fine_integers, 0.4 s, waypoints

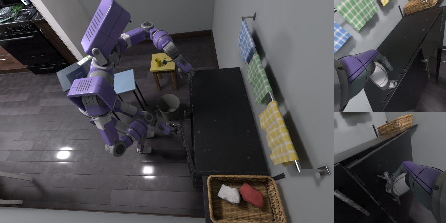R 433 -147 695, 68 35 -64, 46 -89 0, 0, tips 15 39 123, 21 47 125, 5 52 125, -13 51 121. L 518 130 921, 0 0 -100, -88 48 0, 32, tips 15 -23 124, 21 -70 125, 4 -70 125, -13 -71 122. Base. Camera 541 -646 1750, -15 52 -84, 99 4 -15
43273,-14685,69480,-26018,-6426,-12155,0,1481,3883,12331,2127,4742,12470,495,5233,12470,-1345,5098,12143,51780,13002,92107,15947,-27039,-2,3220,1503,-2287,12434,2093,-7002,12501,383,-7013,12495,-1261,-7093,12170,0,0,0

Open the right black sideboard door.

39138,-16507,69485,-25713,-6922,-11973,0,2000,7563,10246,1798,2643,11312,506,4292,11925,-1128,4200,11689,51758,12965,92124,15947,-27043,-5,3189,1497,-2332,12390,2100,-7013,12488,386,-7007,12499,-1228,-7112,12124,-7,1,-1
